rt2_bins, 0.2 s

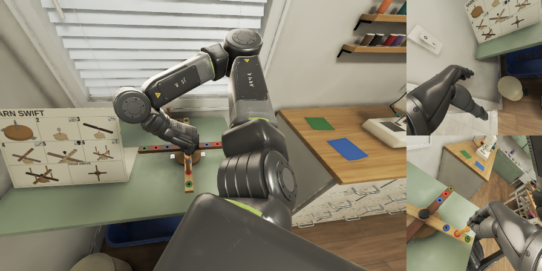R 228 -327 1023, 1 -6 -100, -83 -56 3, 0, tips 16 49 122, 25 49 125, 6 48 123, -10 42 55, -22 43 49. L 400 297 1042, 0 0 -100, -91 42 0, 96, tips 15 12 123, 21 -106 124, 4 -106 125, -13 -107 122, -28 -104 102. Base. Head -62 43. Camera 50 -73 1384, 31 -65 -69, -89 -46 4

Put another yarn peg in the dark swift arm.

0 128 128 128 128 128 128 254 126 116 133 130 135 130 128 134 131 128 128 128 128 128 128 128 128 128 128 128 128 0 128 128 128 128 128 128 128 128 128 128 128 128 128 128 128 128 128 128 128 128
